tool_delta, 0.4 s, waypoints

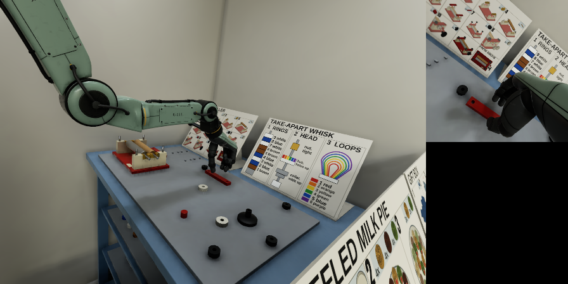R 64 308 804, 0 100 0, 76 0 65, 38, tips 20 27 148, 30 85 150, 8 85 150, -13 48 79. Base. Camera 370, 3 25 97, 99 -13 0

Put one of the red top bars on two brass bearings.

R500500530500500500500t500500500i500500500r500500499 B500500500
